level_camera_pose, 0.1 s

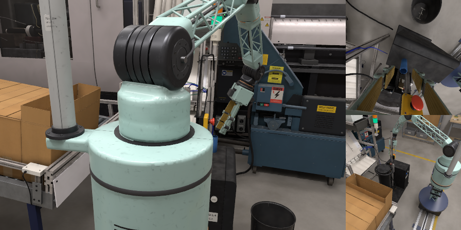R 274 526 1466, -42 91 -3, 8 0 -100, 66. Base. Camera 1268, 1 30 95, 100 -2 0
R568631616458591497508500400066 B500500500

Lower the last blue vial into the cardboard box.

R566637616
